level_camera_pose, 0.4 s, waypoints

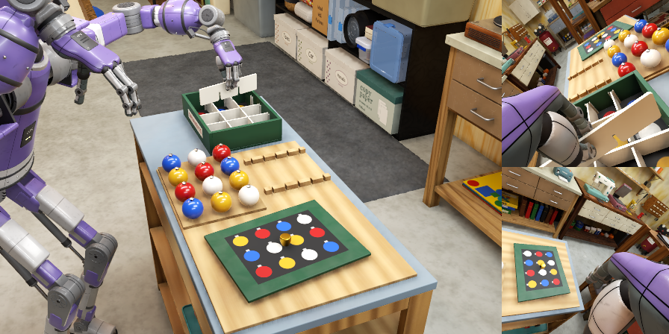R -278 417 905, 0 100 0, 96 0 -29, 96, tips 15 -12 123, 21 106 124, 4 106 125, -13 107 122. L -87 682 1585, 3 100 -5, -54 5 84, 0, tips 15 -40 124, 24 -54 125, 6 -54 125, -10 -43 56. Base. Camera 825, -1 53 85, 100 2 0
R431604476500600500596500471096t500500500i500500500m500500500r500500500 L478671646503600495446505584000t500500500i500500500m500500500r500500500 B500500500

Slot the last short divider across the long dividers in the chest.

L472673658502600495463505593000t501489496i499505498m500505497
